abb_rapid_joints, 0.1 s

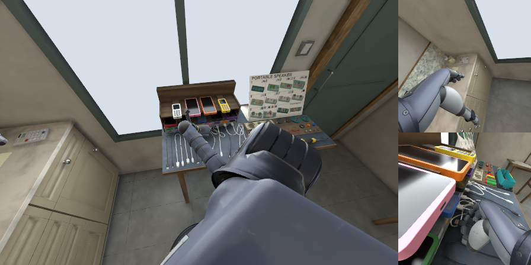R joints 8 12 15 85 -37 -94 123, 426 -533 18, 29 -33 -90, -70 -71 3, 4, tips 18 34 106, 18 61 108, 6 45 63, -10 43 56, -22 42 51. L joints 84 15 -50 88 45 -108 51, 607 60 454, 0 0 -100, -100 0 0, 96, tips 15 12 123, 21 -106 124, 4 -106 125, -13 -107 122, -28 -104 102. Torso joints 843. Base. Head -53 50. Camera 96 -61 691, 39 -51 -76, -79 -61 0
T_ROB_R: MoveAbsJ [8.4,12.0,15.0,85.1,-36.5,-94.3,122.6], vmax, fine, tool0;
T_ROB_R: g_MoveTo 4.1;
T_ROB_R: Set_thumb [17.8,33.7,105.8];
T_ROB_R: Set_index [18.0,60.8,107.8];
T_ROB_R: Set_middle [6.4,44.8,62.8];
T_ROB_R: Set_ring [-9.9,43.0,55.9];
T_ROB_R: Set_little [-22.1,41.8,50.7];
T_ROB_L: MoveAbsJ [84.0,15.3,-50.4,88.2,45.5,-107.9,50.6], vmax, fine, tool0;
T_ROB_L: g_MoveTo 96.0;
T_ROB_L: Set_thumb [15.1,12.0,123.1];
T_ROB_L: Set_index [21.1,-105.6,124.2];
T_ROB_L: Set_middle [4.0,-106.2,125.3];
T_ROB_L: Set_ring [-12.6,-106.9,121.5];
T_ROB_L: Set_little [-28.1,-104.4,102.2];
Set_torso [843.3];
Set_base [0.0,0.0,0.0];
Set_head [-52.6,49.7];

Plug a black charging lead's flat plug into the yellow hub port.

T_ROB_R: MoveAbsJ [10.3,12.5,15.3,82.6,-36.7,-94.0,123.0], vmax, fine, tool0;
T_ROB_R: g_MoveTo 0.0;
T_ROB_R: Set_thumb [18.2,38.2,103.9];
T_ROB_R: Set_index [18.9,55.4,105.1];
T_ROB_R: Set_middle [6.5,44.3,63.2];
T_ROB_R: Set_ring [-10.1,42.6,55.6];
T_ROB_R: Set_little [-21.6,41.4,51.0];
T_ROB_L: MoveAbsJ [84.0,15.3,-50.4,88.4,45.5,-108.0,50.7], vmax, fine, tool0;
Set_base [0.2,0.0,0.0];
